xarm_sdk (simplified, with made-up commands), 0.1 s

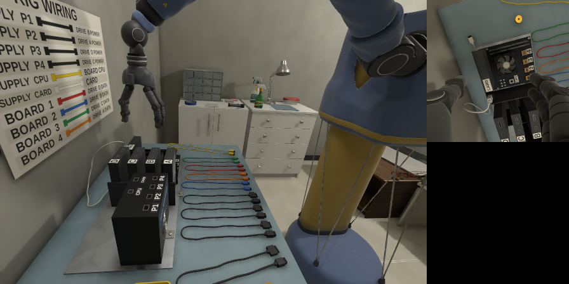R 108 -1100 1011, 0 0 -100, 27 96 0, 114, tips 0 -69 183, 15 66 184, -15 68 184. Base. Camera 788 -901 1231, -91 9 -41, 7 100 7
arm.set_servo_cartesian([107.8, -1100.4, 1011.5, 179.9, 0.0, 164.2])
arm.set_gripper_position(634)
arm.move_thumb(0.0, -68.8, 183.0)
arm.move_index(15.2, 66.1, 183.6)
arm.move_middle(-15.2, 68.4, 183.7)
base.move(0.0, 0.0, 0.0)

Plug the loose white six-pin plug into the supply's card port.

arm.set_servo_cartesian([108.0, -1100.5, 1011.4, 179.9, 0.0, 164.2])
arm.set_gripper_position(850)
arm.move_thumb(0.0, -91.0, 176.7)
arm.move_index(15.2, 90.8, 178.3)
arm.move_middle(-15.2, 90.0, 178.0)
